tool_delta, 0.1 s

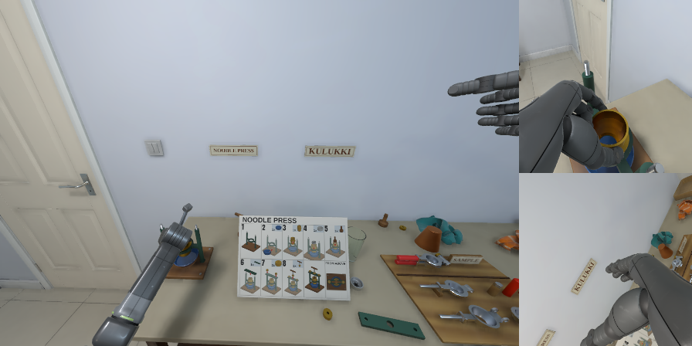R 305 0 264, -43 21 88, 90 15 41, 96, tips 15 -12 123, 21 106 124, 4 106 125, -13 107 122, -28 104 102. L -331 547 557, 13 81 57, 98 0 -21, 37, tips 15 -11 125, 15 -81 126, 6 -45 63, -10 -43 56, -22 -42 51. Base. Camera 694, 0 40 91, 100 0 0

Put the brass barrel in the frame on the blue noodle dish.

R500500500500500500500 L503500495500500500507t501506500i500493500m500501504r500500503l501501501
